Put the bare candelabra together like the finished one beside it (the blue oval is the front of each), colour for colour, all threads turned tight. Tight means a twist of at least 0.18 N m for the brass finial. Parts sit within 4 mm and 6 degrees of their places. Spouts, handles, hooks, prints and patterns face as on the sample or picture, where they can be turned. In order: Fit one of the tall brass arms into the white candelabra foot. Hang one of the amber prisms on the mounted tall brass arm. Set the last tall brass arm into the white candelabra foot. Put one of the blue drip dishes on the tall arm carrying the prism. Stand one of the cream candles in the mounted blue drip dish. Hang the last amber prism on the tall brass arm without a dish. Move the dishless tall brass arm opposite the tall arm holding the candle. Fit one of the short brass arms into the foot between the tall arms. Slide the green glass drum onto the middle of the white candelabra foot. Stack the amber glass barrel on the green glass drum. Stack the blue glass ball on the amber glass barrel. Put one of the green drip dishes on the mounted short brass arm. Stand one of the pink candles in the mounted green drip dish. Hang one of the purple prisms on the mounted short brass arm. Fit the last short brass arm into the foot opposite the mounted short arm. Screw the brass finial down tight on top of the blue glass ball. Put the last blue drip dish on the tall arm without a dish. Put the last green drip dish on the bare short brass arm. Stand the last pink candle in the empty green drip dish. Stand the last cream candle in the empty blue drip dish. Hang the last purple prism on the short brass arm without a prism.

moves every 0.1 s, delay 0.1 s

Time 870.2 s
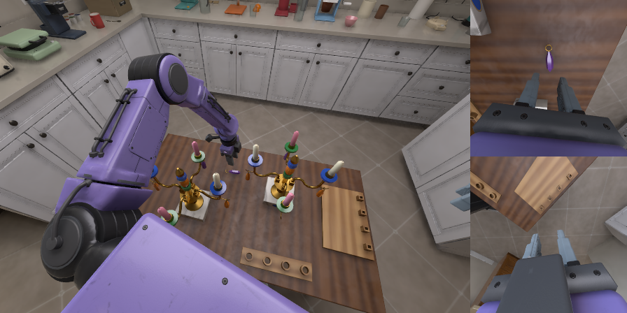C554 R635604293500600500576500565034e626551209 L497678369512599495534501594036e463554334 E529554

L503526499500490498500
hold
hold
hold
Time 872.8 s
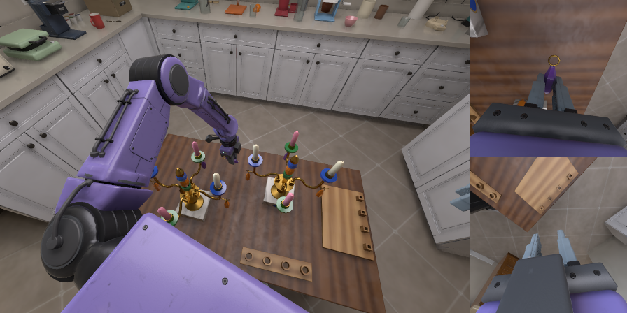C554 R635604293500600500576500565034e626551210 L496673370511599496544499590020e462552334 E529554

L480425507502538503500
L480425508502538503500
L480426508502538503500
L479427508503538503500
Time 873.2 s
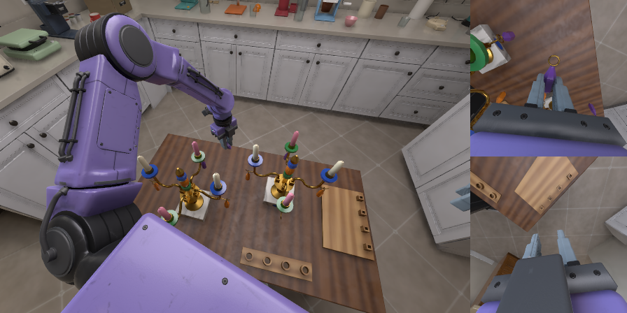C554 R635604293500600500576500565034e626551210 L490648372506600494578499563020e452536328 E529554

L479428508503537503500
L479428509503537502500
L480430509503537502500
L480434509503536501500
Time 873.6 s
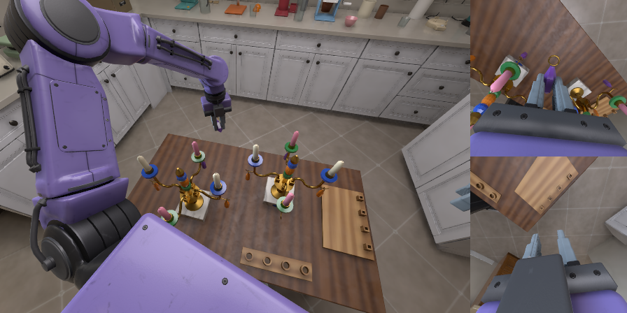C554 R635604293500600500576500565034e626551210 L483623375502600497597499524020e440526320 E529554

L482445509503531501500
L485458507502525501500
L490475505501515501500
hold
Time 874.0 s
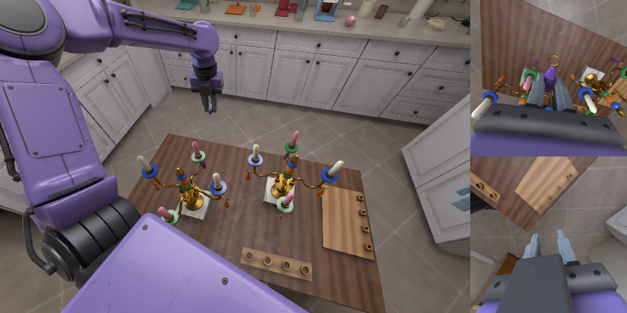C554 R635604293500600500576500565034e626551210 L477606378500600500599500489020e430523315 E529554

hold
L500499500500501500500
L500500500
hold
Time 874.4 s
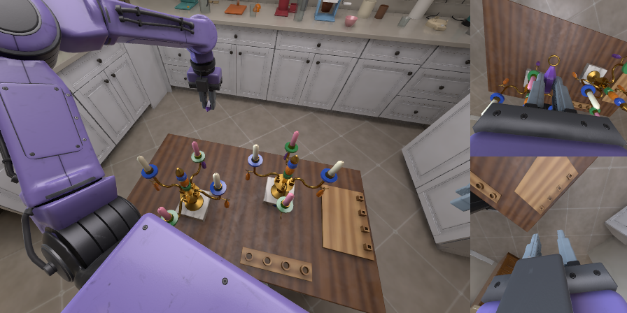C554 R635604293500600500576500565034e626551209 L476604378500600500599500485020e429523314 E529554

hold
B496500500
B484500500
B468500500
B456500500
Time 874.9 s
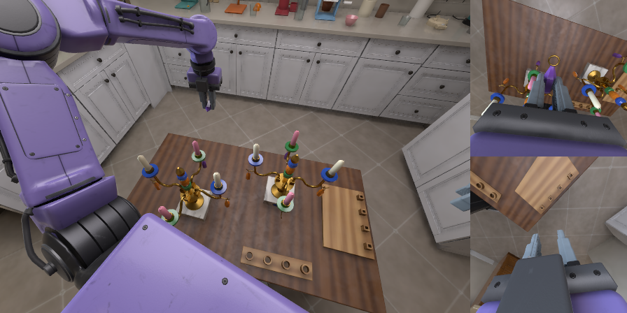C555 R635605292500600499576501565034e625551208 L476604378500600499599500485020e428523312 E529554

B452500500
B457500500
B469500500
hold
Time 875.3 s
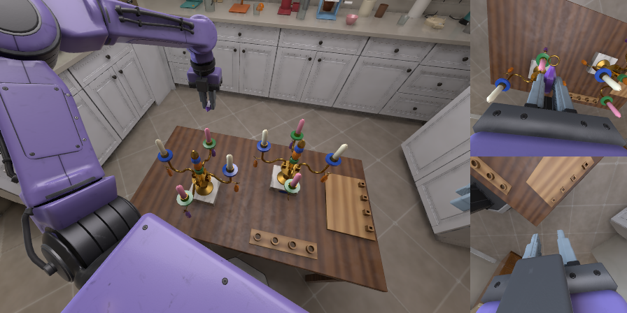C554 R635603293500600500576500565034e627551212 L477603379500600501599500485020e430523316 E529554

hold
hold
hold
hold
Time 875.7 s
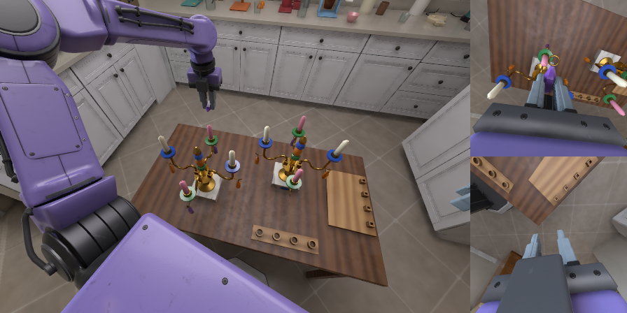C555 R635604292500600499576501565034e626551208 L476604378500600499599500485020e428523313 E529554

hold
hold
hold
hold
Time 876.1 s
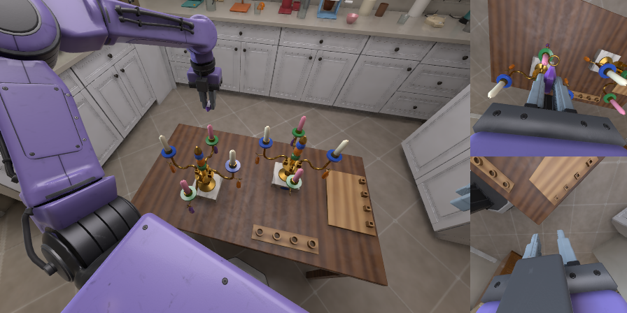C554 R635604293500600500576500565034e627551210 L477604378500600500599500485020e429523315 E529554

hold
hold
hold
Le494505503
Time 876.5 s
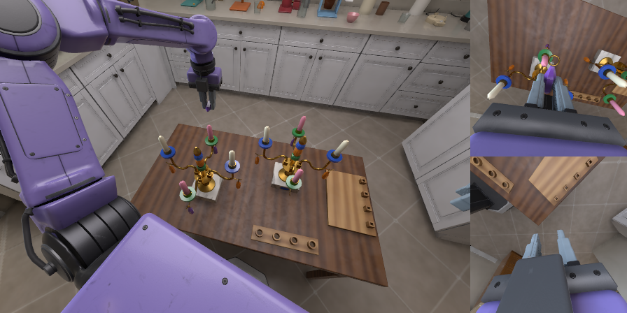C554 R635604293500600500576500565034e626551209 L476604378500600500599500485020e429523314 E529554

Le483516508
Le474526513
Le471533515
Le473535514
